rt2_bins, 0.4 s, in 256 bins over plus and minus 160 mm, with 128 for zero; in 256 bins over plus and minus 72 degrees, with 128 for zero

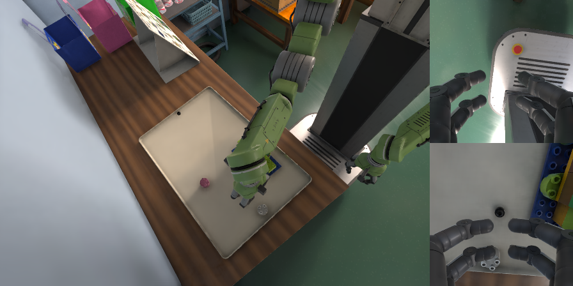R 536 0 803, -1 0 -100, -99 -12 1, 15, tips 18 -16 130, 18 16 130, -18 15 131, -18 -15 130. L 125 192 559, 0 0 -100, 11 -99 0, 40, tips 18 28 146, 18 -28 146, -18 -28 146, -18 28 146. Base. Camera 640 134 1516, -16 -43 -89, -76 62 -17

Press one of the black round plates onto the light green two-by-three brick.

0 128 128 126 128 128 128 224 128 128 128 128 128 128 128 128 128 128 128 128 128 128 128 128 128 128 174 128 128 128 128 128 128 128 128 128 128 128 128 128 128 128
